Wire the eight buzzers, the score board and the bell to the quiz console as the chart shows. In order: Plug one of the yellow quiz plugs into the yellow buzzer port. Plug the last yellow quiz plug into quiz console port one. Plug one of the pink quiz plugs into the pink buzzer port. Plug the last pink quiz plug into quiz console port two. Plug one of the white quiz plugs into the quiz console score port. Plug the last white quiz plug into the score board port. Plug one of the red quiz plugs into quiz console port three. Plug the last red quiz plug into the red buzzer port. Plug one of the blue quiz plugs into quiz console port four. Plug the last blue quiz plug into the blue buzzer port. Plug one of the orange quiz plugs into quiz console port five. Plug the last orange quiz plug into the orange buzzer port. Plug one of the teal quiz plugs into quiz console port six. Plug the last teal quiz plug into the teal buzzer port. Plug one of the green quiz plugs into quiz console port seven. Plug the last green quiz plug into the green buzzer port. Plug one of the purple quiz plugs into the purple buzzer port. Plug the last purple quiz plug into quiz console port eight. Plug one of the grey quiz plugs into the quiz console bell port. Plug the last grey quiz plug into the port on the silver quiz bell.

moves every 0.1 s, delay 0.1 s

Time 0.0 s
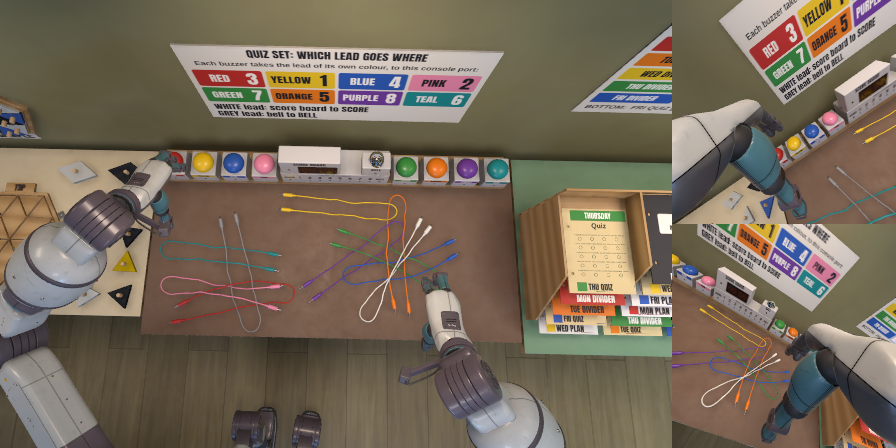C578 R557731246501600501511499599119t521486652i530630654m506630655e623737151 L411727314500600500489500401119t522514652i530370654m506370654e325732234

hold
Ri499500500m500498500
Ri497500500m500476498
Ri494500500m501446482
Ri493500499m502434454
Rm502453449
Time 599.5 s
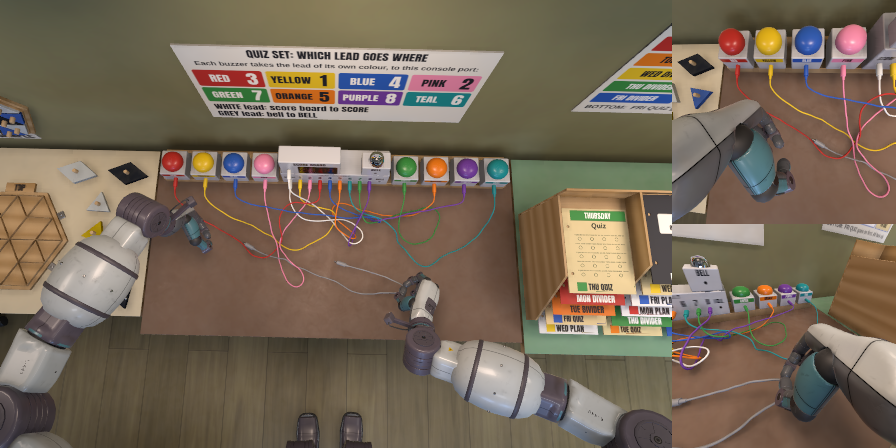C578 R559790265470590532572500569000t525546634i528563636m509556579e652706180 L418777295544575450534435432010t524464633i526420635m509445593e356697200

R529486495500505500500e515488479
R529484496500505499500
R529484495500505500500
R528484495500506500500
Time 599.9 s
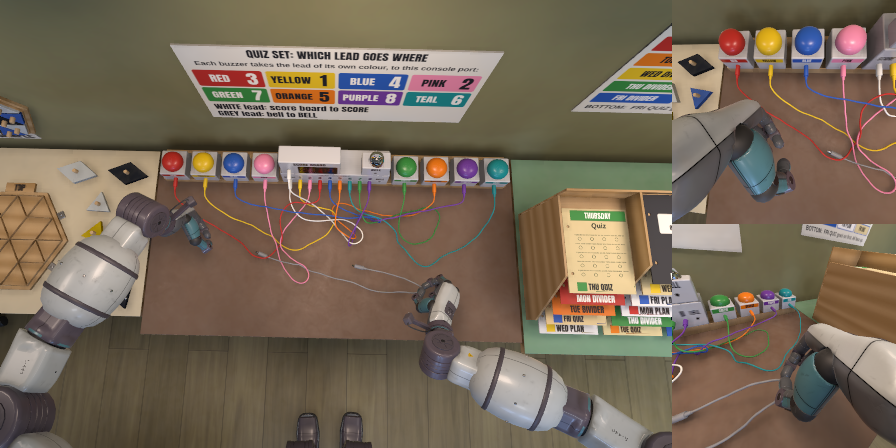C578 R569785264472590534577500564000t525546634i528563636m509556579e658702172 L418778295544574450534434433010t524464633i526420635m509445593e356697200

R527486495500505500500
R523487496499504500500
R517491497499503500500
R508495499
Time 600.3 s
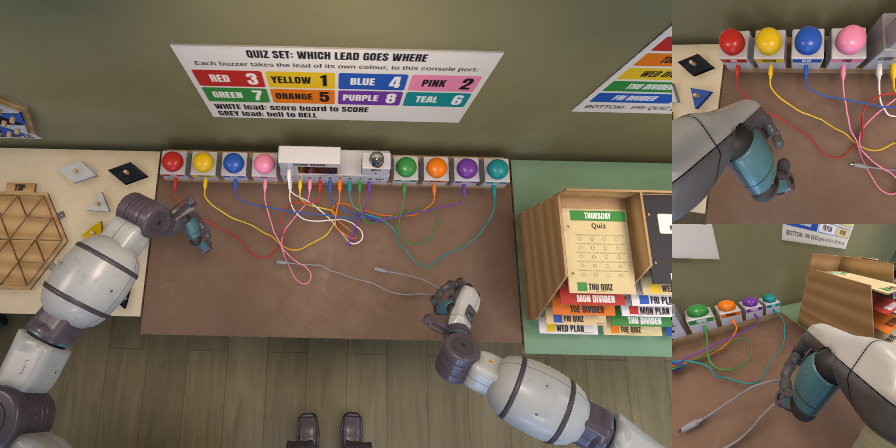C578 R580779262474590535581500559000t525546634i528563636m509556579e662698164 L418777295544574450534435433010t524464633i526420635m509445593e356697200

hold
hold
hold
hold
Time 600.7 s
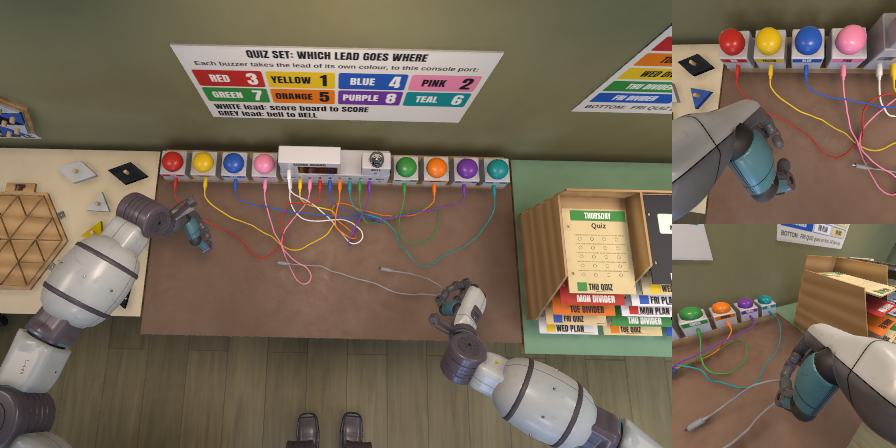C578 R581778262475590535581500558000t525546634i528563636m509556579e662698164 L418778295544574450534434433010t524464633i526420635m509445593e356697200

hold
hold
hold
hold
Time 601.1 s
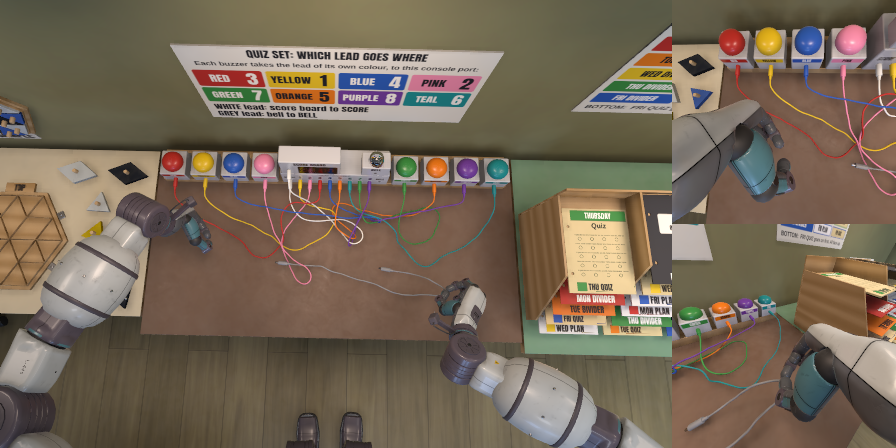C578 R581778262475590535581500558000t525546634i528563636m509556579e662698164 L418777295544574450534435433010t524464633i526420635m509445593e356697200

hold
hold
hold
R508497494501503500500e502495495
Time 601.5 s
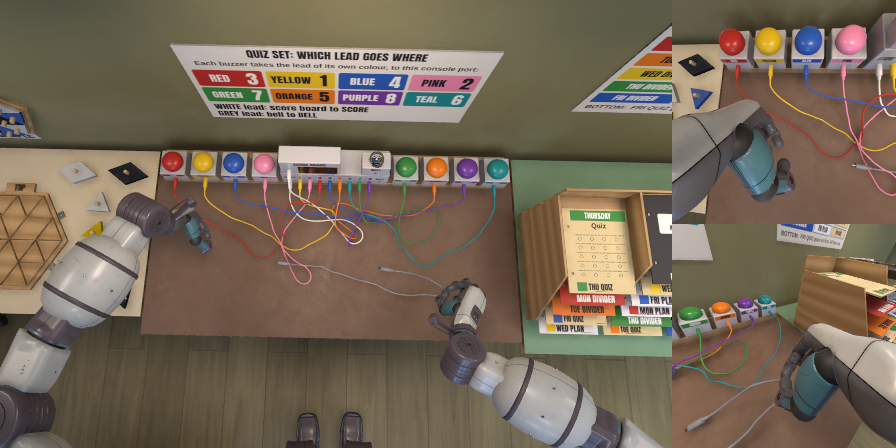C578 R581778262475590535581500558000t525546634i528563636m509556579e662698164 L418777295544574450534435433010t524464633i526420635m509445593e356697200

R516493489501507500500
R523491484500509500500
R524491482500510500500i501494496
R525491482500511500500i501495497
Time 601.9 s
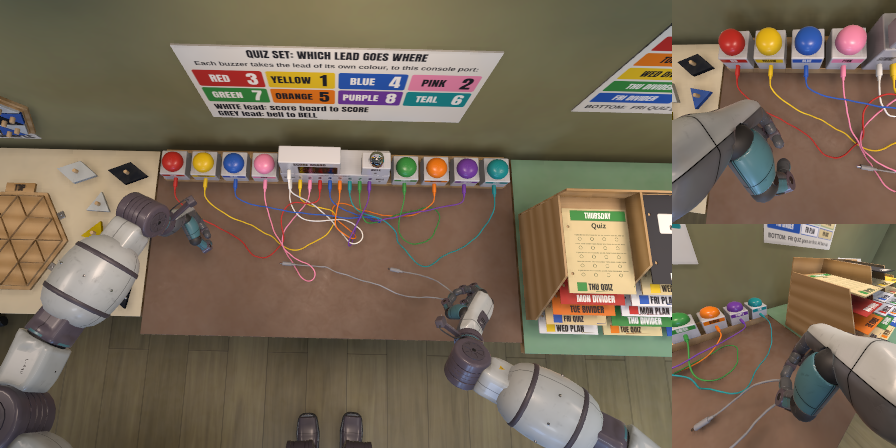C578 R588776257478590538586500551000t525546634i528563636m509556579e665696157 L418777295544574450534434433010t524464633i526420635m509445593e356697200

R525490483500511500500i501494496
R525490483500510499500t500506497
R526490483500510499500t500507496i501493495
R525491483500511500500t501508496i502492495
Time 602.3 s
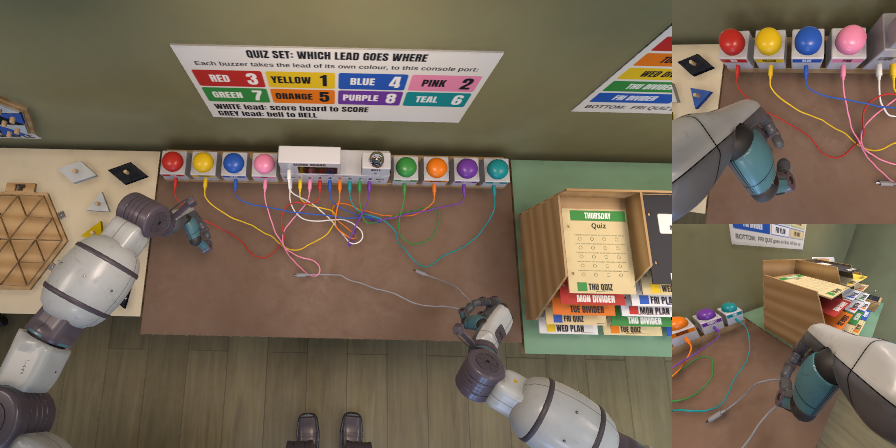C578 R600771250485590542593499536000t525546634i528563636m509556579e668693148 L418778295544574450534434433010t524464633i526420635m509445593e356697200

R525490483500511500500t500505497i501494496
R522491485500509500500t500505498i501495497
R518493488499507500500
R510496493499505499500
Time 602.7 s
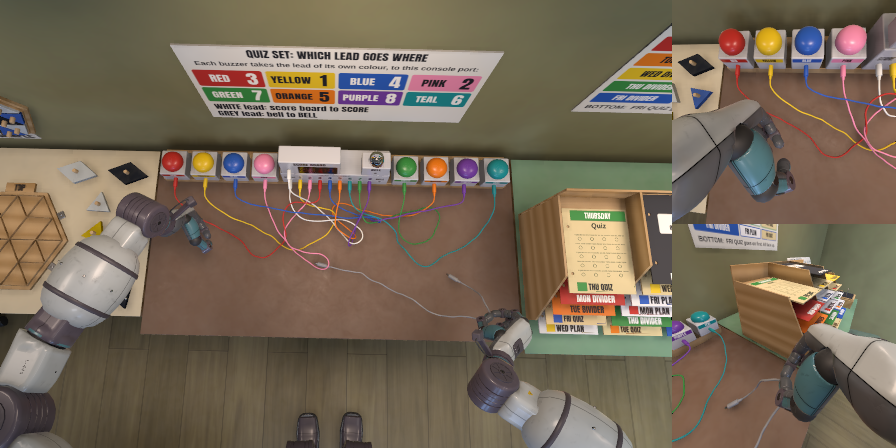C578 R609768244489590543597500523000t525546634i528563636m509556579e670691141 L418777295544574450534435433010t524464633i526420635m509445593e356697200

hold
R500500500
R500501501500500500500
R500500500
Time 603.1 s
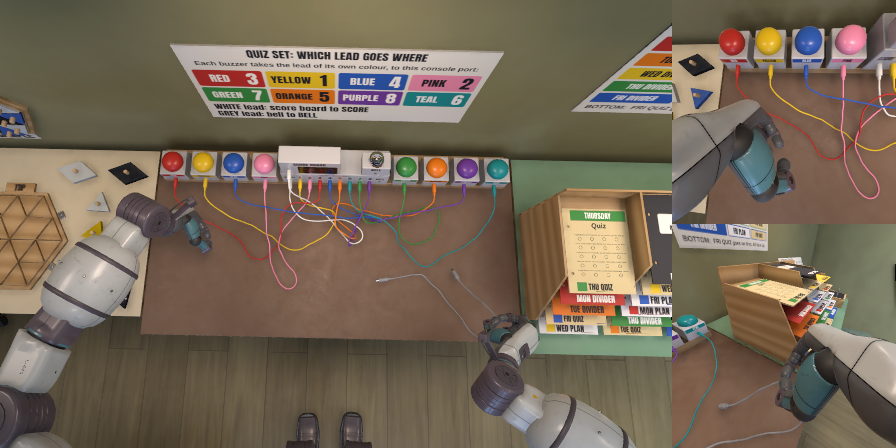C578 R610767243491590543598499521000t525546634i528563636m509556579e670691141 L418778295544574450534434433010t524464633i526420635m509445593e356697200

hold
hold
hold
hold
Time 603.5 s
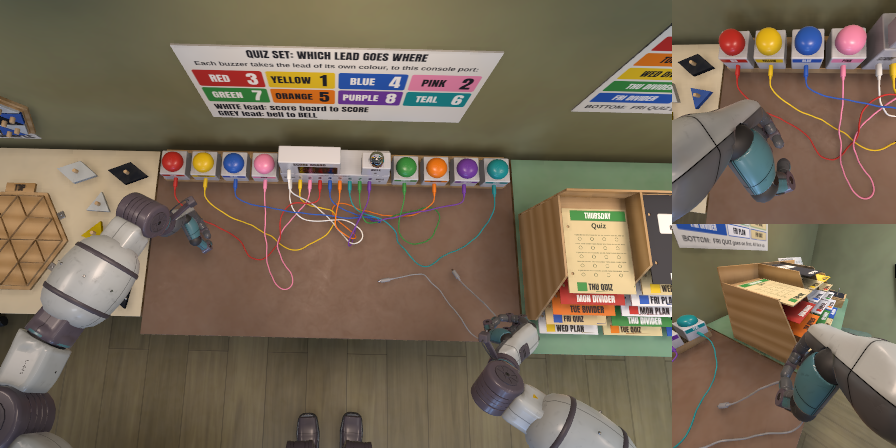C578 R610767243491590543598499521000t525546634i528563636m509556579e670691141 L418777295544574450534435433010t524464633i526420635m509445593e356697200

hold
hold
hold
R502511498
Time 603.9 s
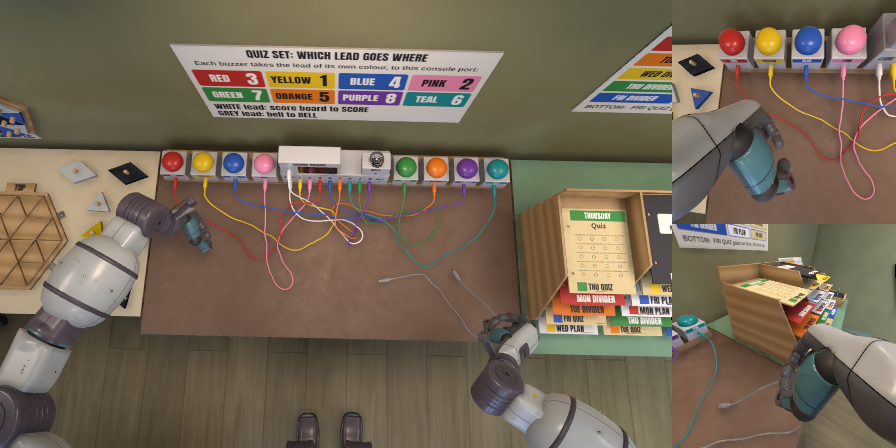C578 R610767243491590543598499521000t525546634i528563636m509556579e670691141 L418777295544574450534435433010t524464633i526420635m509445593e356697200

R505521496
R506530495e500502501
R507532494
R507532494
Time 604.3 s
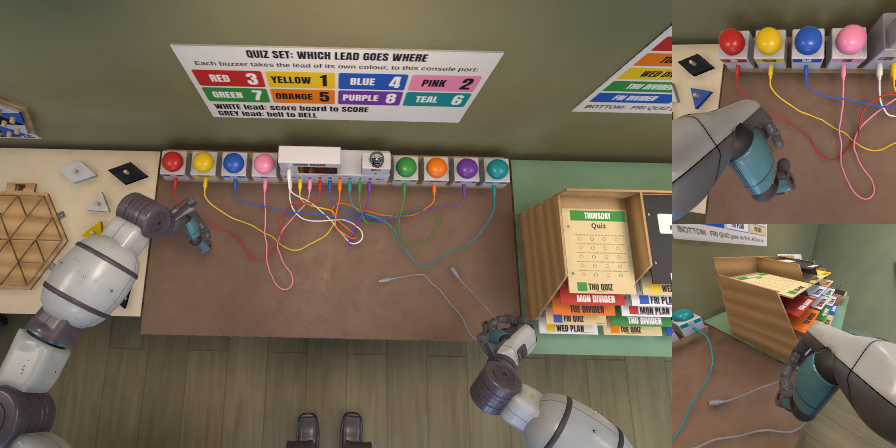C578 R612776242491590543598500521000t525546634i528563636m509556579e670692141 L418777295544574450534435433010t524464633i526420635m509445593e356697200

R507533493i501494496
R506533494i501495497
R506533494
R506532494
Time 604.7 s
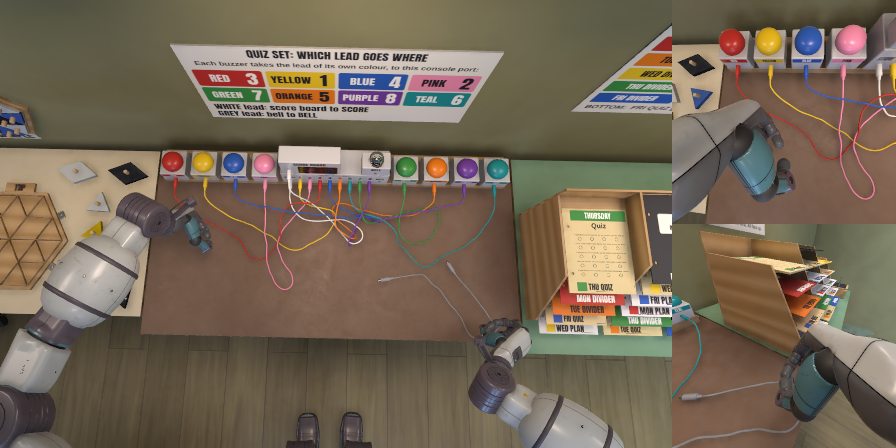C578 R615791239491590543598500521000t525546634i528563636m509556579e669695142 L418777295544575450534435432010t524464633i526420635m509445593e356697200

R507532494
R506529494500499501500
R505524495
R503513497i501494496
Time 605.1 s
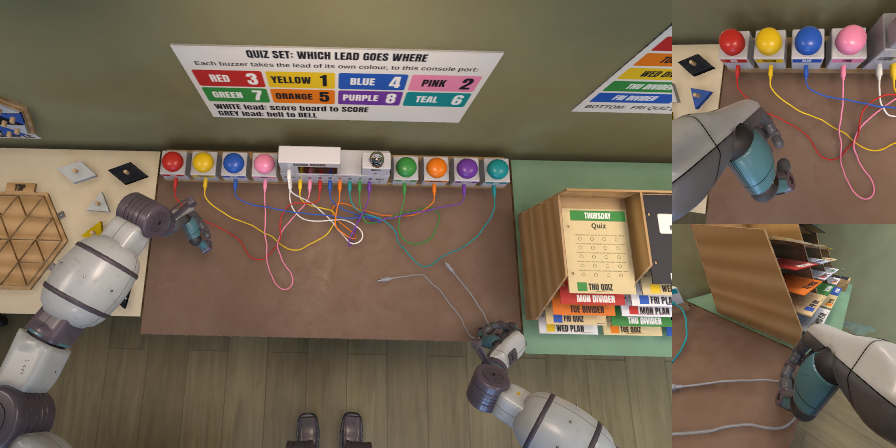C578 R617802237490590543598500522000t525546634i528563636m509556579e669698142 L418777295544575450534435433010t524464633i526420635m509445593e356697200

Rt500506497
R500501500t500505497
Rt500505498i501495497
hold
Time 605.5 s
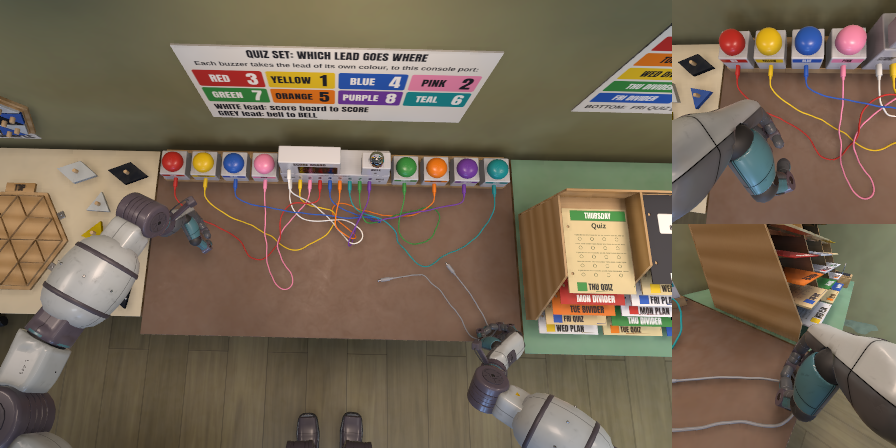C578 R617804237490590543598500522000t525546634i528563636m509556579e669699142 L418777295544574450534435433010t524464633i526420635m509445593e356697200

hold
Rt500503498i501497497m500499501
Rt500498499i500505499m500498506
Rt499492499i498514499m500499510
Rt499490500i497517501m500502509
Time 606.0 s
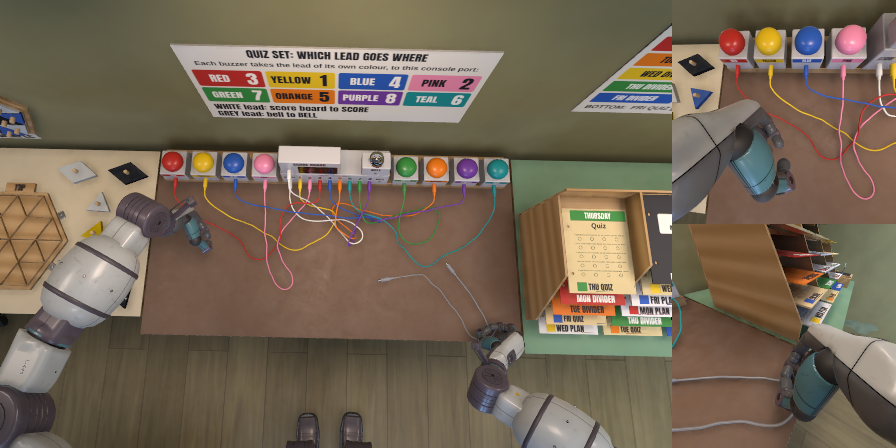C578 R617804237490590543598500522000t524544633i528568634m509554585e669699142 L418777295544574450534435433010t524464633i526420635m509445593e356697200

Ri498515501m500501508
Ri498509501m500499505
Ri499506500
hold
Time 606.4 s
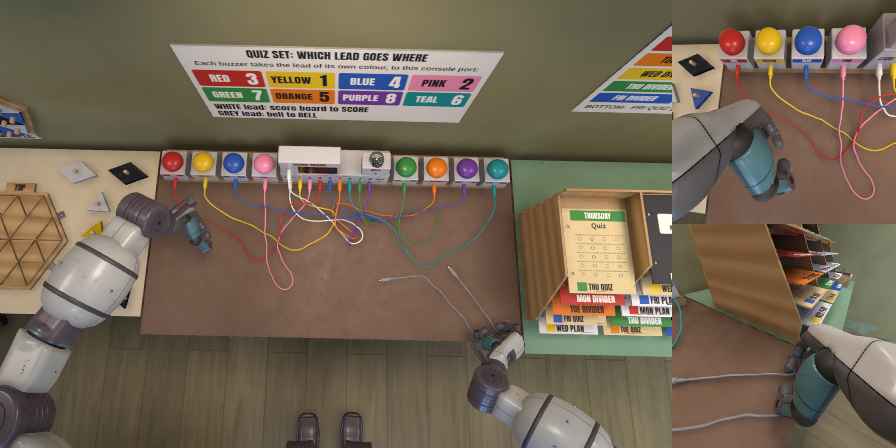C578 R617804237490590543598500522012t524537633i526583635m509555592e669699142 L418777295544574450534435433010t524464633i526420635m509445593e356697200

Ri500501500
Ri500499500
Ri500498500
Ri500497500
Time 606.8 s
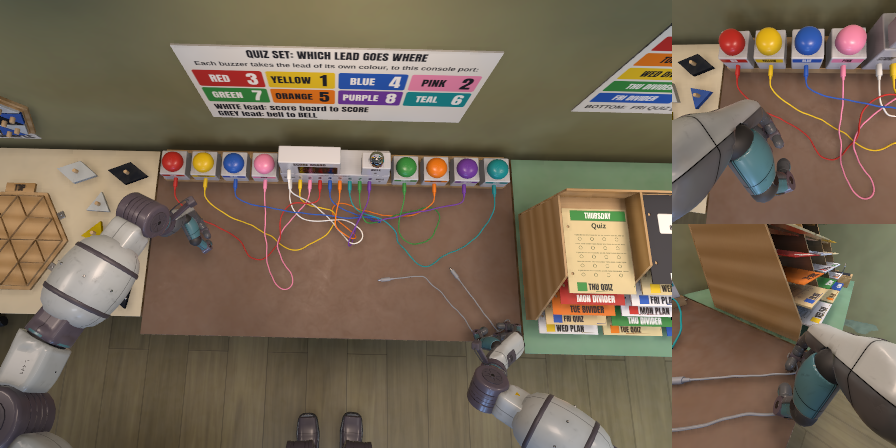C578 R617804237490590543598501522012t524536633i526583635m509554593e669699142 L418777295544574450534435433010t524464633i526420635m509445593e356697200

Ri500497500
hold
R500496500i500498500
R500490500
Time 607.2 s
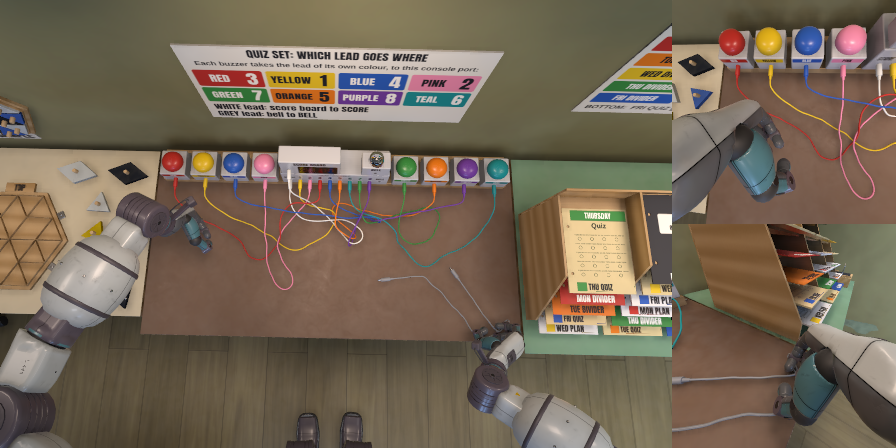C578 R617803237490590543598501522011t524536633i526580635m509554593e669699142 L418777295544574450534434433010t524464633i526420635m509445593e356697200

R500485501
R499482502
R497481505499499500500
R495480509499497500500e501492500
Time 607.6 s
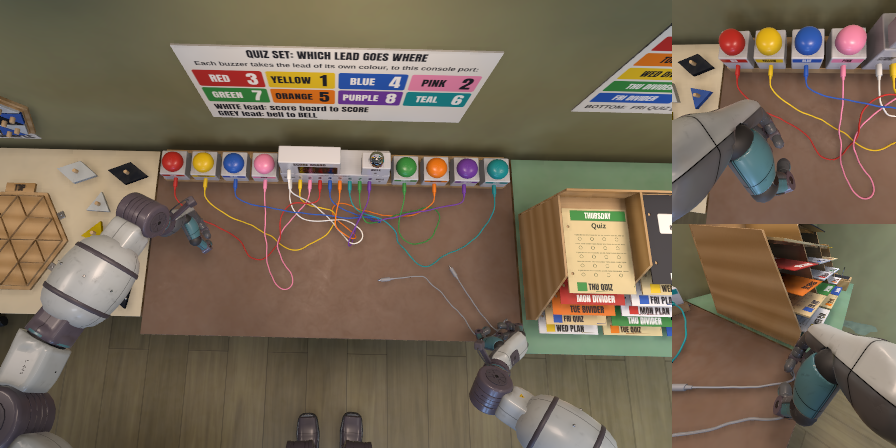C578 R617797237490590543597501522010t524536633i526580635m509554593e669696140 L418777295544574450534435433010t524464633i526420635m509445593e356697200

R493482512500496499500e501493503
R493484512500496499500
R494490508500497500500
R498495504
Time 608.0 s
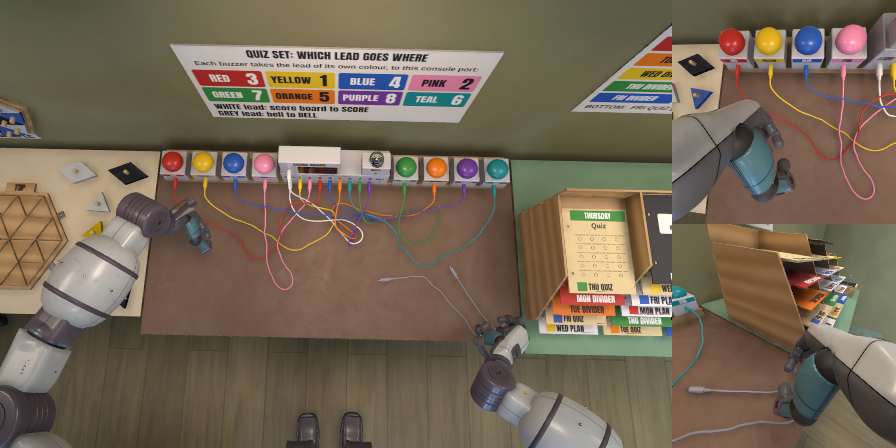C578 R614790242488590542596500528010t524536633i526580635m509554593e669695141 L418778295544574450534434433010t524464633i526420635m509445593e356697200

R500499501
hold
hold
R493495507500497500500
R486491515500494500500
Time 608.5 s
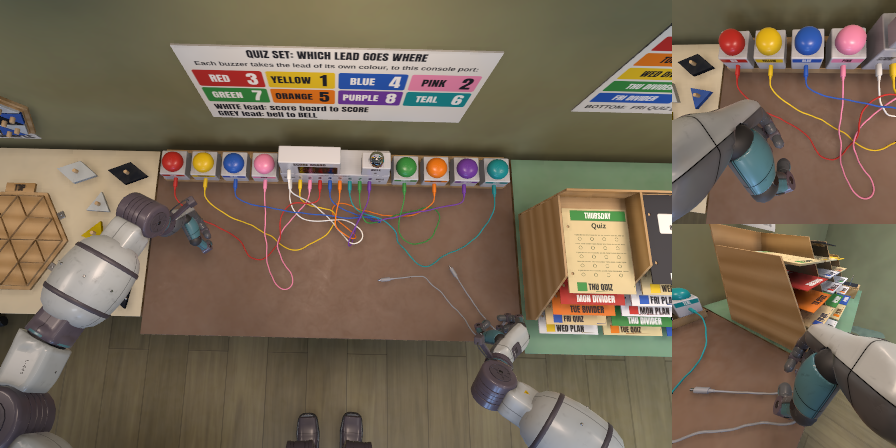C578 R614790242488590542596500528010t524536633i526580635m509554593e669695141 L418777295544574450534435433010t524464633i526420635m509445593e356697200

R477487526500490500500
R472490532500488500500
R470502535500487500500
R472516532500487500500
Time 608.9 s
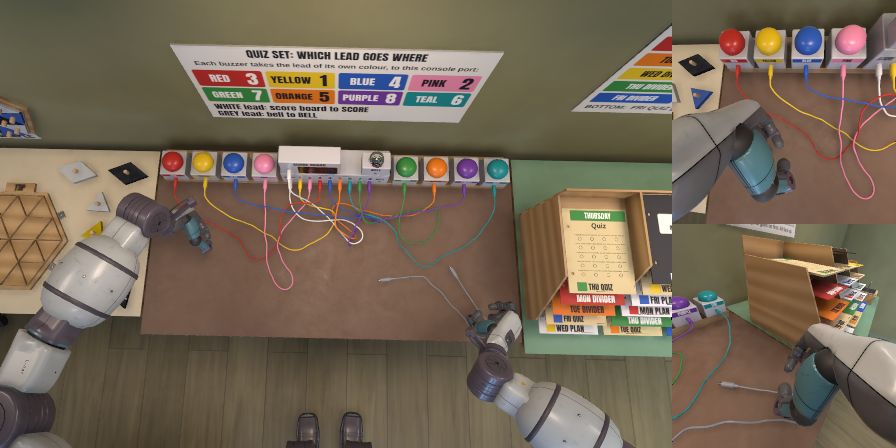C578 R604786252482590540591500541010t524536633i526580635m509554593e667697150 L418777295544575450534435432010t524464633i526420635m509445593e356697200

R479521524500490500500e491509526
R486517515501494500500e493506519
R494509507
R498504501
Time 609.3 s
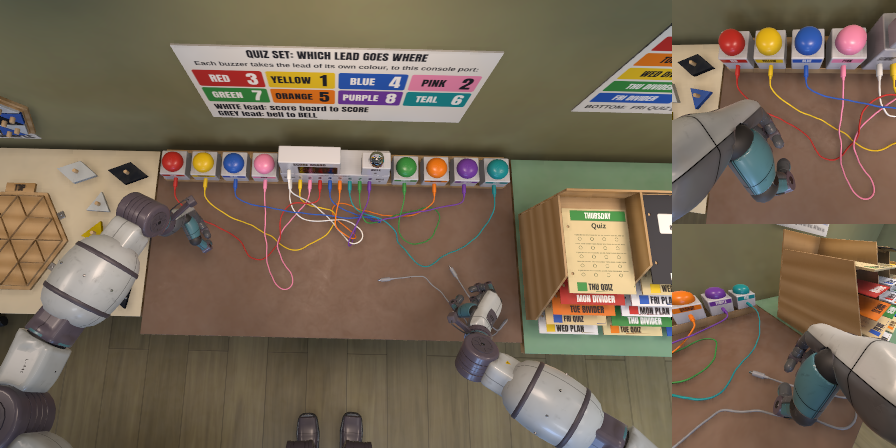C578 R596793261478590537585499552010t524536633i526580635m509554593e664700159 L418778295544574450534434433010t524464633i526420635m509445593e356697200

hold
hold
hold
R500507510
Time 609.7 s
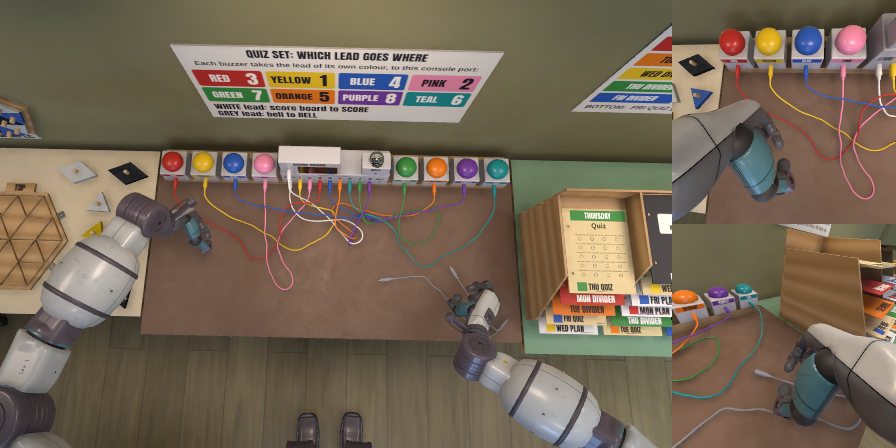C578 R596793261478590538585499552010t524536633i526580635m509554593e664700159 L418777295544574450534435433010t524464633i526420635m509445593e356697200

R501513520499501501500
R501519527
R501520527500502500500
R500520520
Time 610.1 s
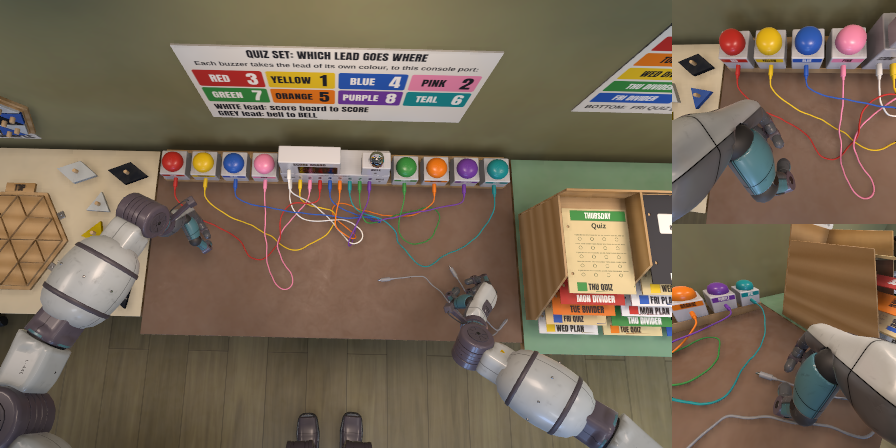C578 R596799269477590537586501551010t524536633i526580635m509554593e660704166 L418777295544575450534435433010t524464633i526420635m509445593e356697200

R500518511e492507514
R499514507
R497509507
R495508507
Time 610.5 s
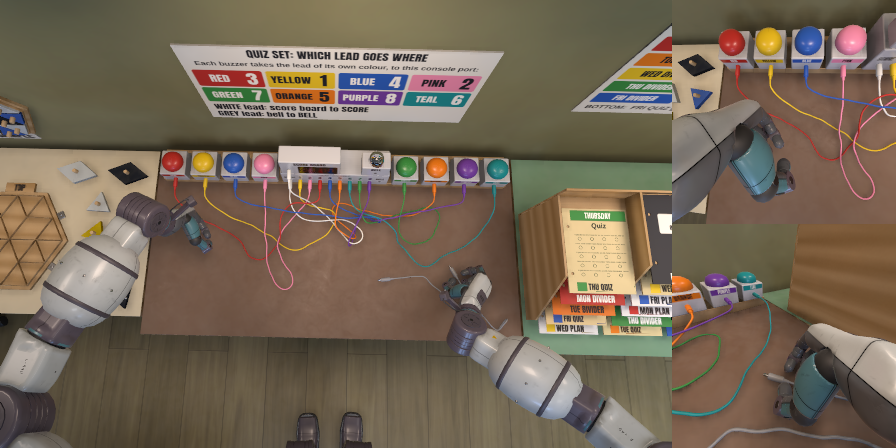C578 R595806275478590538587500550010t524536633i526580635m509554593e658706171 L418777295544575450534435432010t524464633i526420635m509445593e356697200

R495507507
R497506505
Rt501499502
Rt501498503i500501501
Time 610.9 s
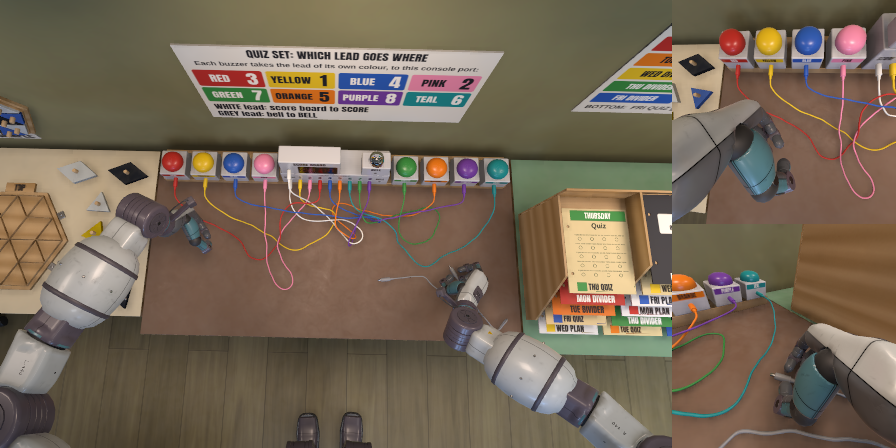C578 R594806276478590538587500550008t524538632i526579635m509554593e657707172 L418777294544575450534435432010t524464633i526420635m509445593e356697200

hold
Rt500497503
Rt500500502i500498501
R499504502t500502502i500496501
Rt500503501i500496500
Rt500503501i501495500
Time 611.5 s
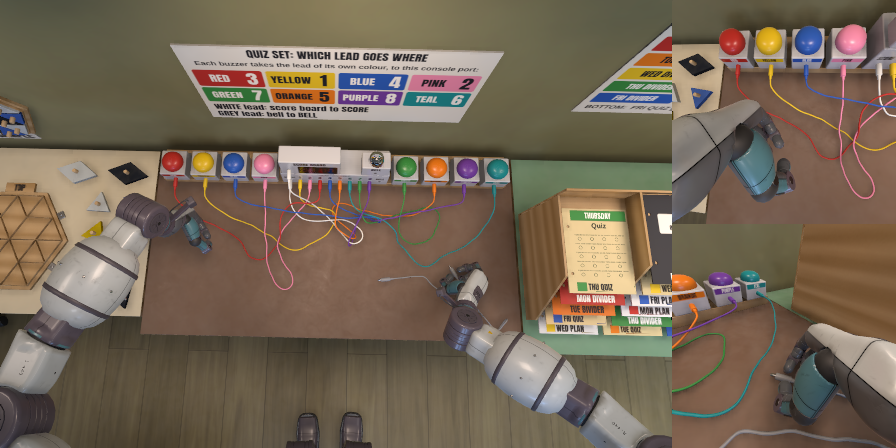C578 R594806276478590538586501550005t524540632i526576635m509554593e657707173 L418777294544574450534435432010t524464633i526420635m509445593e356697200

Ri501495500
Rt500502501
Ri500495500
Rt499503501i500495500
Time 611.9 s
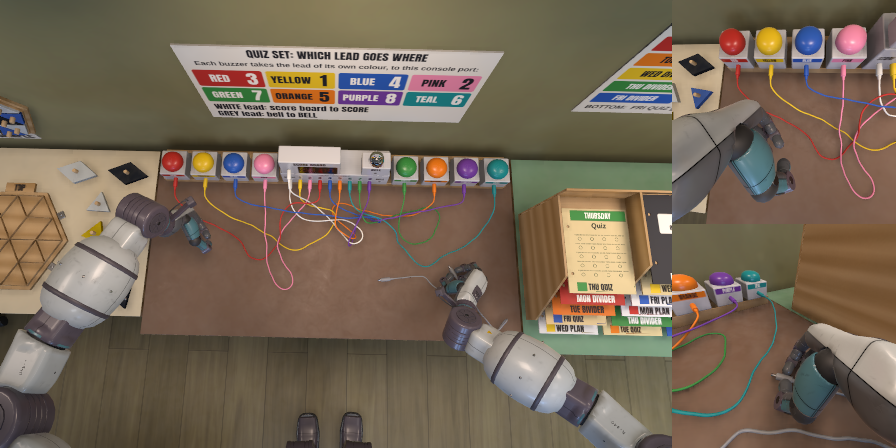C578 R594806276478590538586500550000t525542632i527570635m509554593e656707173 L418777294544575450534435432010t524464633i526420635m509445593e356697200

Rt499499501i499500500
Rt500502499i501498498m500500498
Rt500505498i501495497m500499496
Rt501509496i502491495
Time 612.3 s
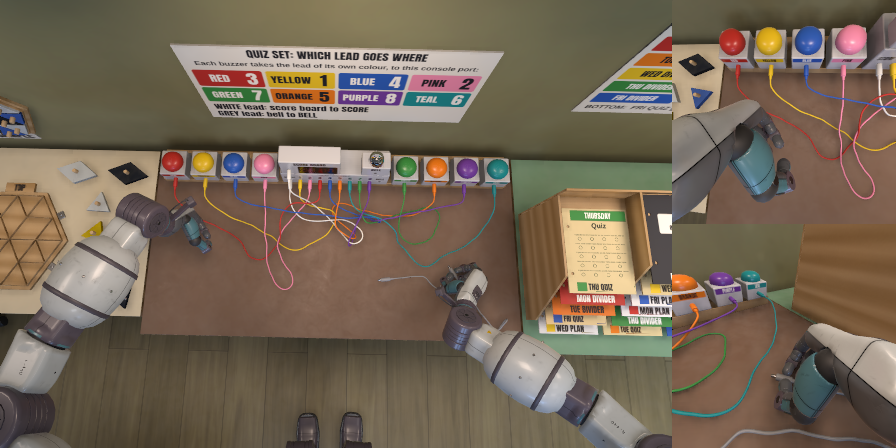C578 R594806277478590538587500550000t525543632i528569635m509554591e656707173 L418777295544574450534435433010t524464633i526420635m509445593e356697200

Rt501512495i502489494m500500496
Rt501513495i502489494m500500496
Rt501514495i502488494m500500496
Rm500500496
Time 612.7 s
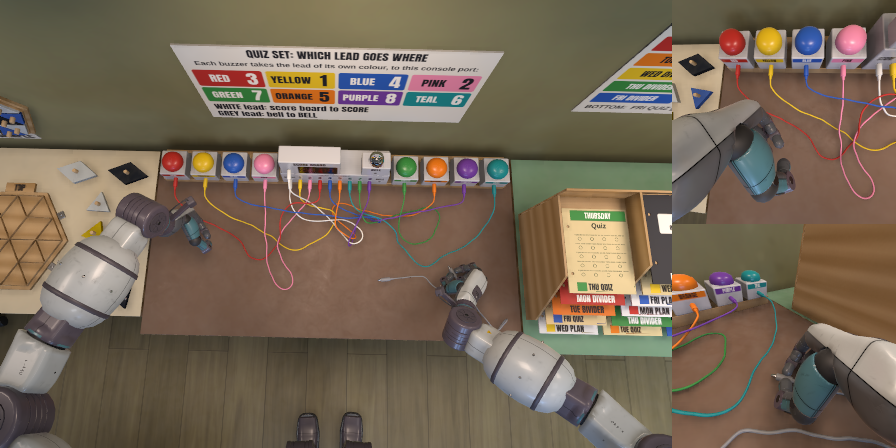C578 R594806277478590538587500550000t525543632i527568634m509554586e656707173 L418777294544575450534435432010t524464633i526420635m509445593e356697200

Rm500500496
Rt501514494i503487493m500500496
hold
Rm500501497
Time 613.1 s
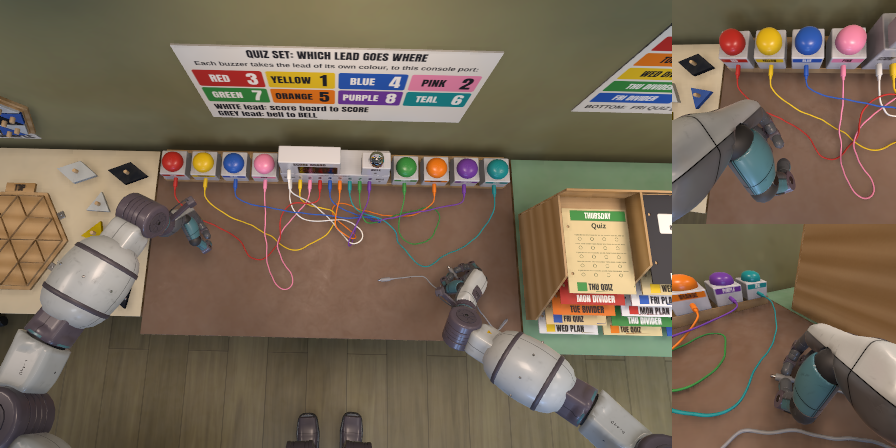C578 R594806277478590538587500550000t525543632i534568635m509554581e656707173 L418777294544575450534435432010t524464633i526420635m509445593e356697200

hold
hold
hold
R502501500t503513494i494489493m500501499
